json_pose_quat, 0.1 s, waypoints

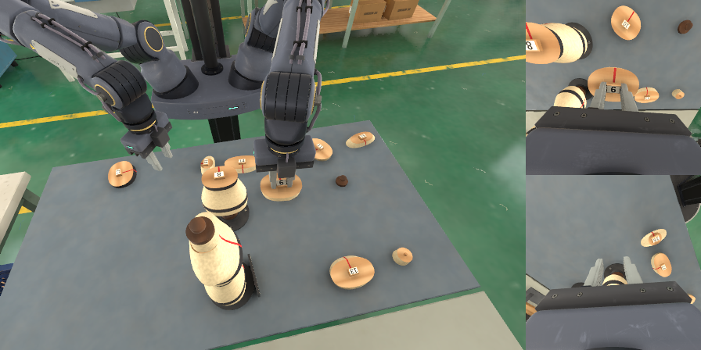R 468 -147 201, 1 0 -100, -86 51 -1, 37. L 621 140 243, 0 0 -100, 8 100 0, 25. Base. Camera 913 55 691, -58 9 -81, 17 99 -2
{"right": {"position": [0.468, -0.147, 0.201], "rotation": [0.002, -0.496, 0.868, -0.004], "gripper": 0.037}, "left": {"position": [0.621, 0.140, 0.243], "rotation": [0.001, 0.039, 0.999, 0.001], "gripper": 0.025}, "base": [0.000, 0.000, 0.000]}

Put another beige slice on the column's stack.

{"right": {"position": [0.425, -0.210, 0.162], "rotation": [0.002, -0.388, 0.922, -0.004]}, "left": {"position": [0.589, 0.055, 0.264], "rotation": [0.001, 0.046, 0.999, 0.000], "gripper": 0.000}, "base": [-0.001, 0.000, 0.000]}
